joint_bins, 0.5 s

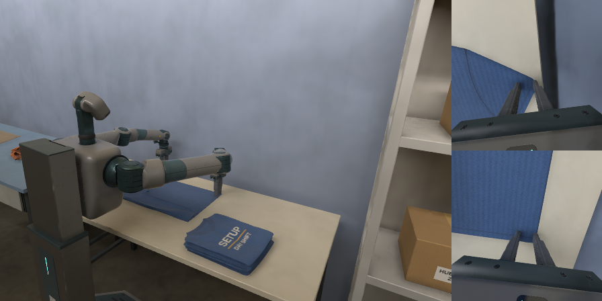R joints 88 26 -101 65 -87 77 -56, 750 -214 815, 1 0 -100, 100 9 1, 34. L joints 86 17 -105 28 -77 79 -74, 825 302 814, 0 0 -100, 100 9 0, 34. Torso joints 651. Base. Camera -666 -1124 1664, 81 49 -32, 53 -84 5

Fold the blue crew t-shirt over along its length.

129 130 128 132 128 128 130 46 130 135 127 143 127 126 136 43 128 128 128 128
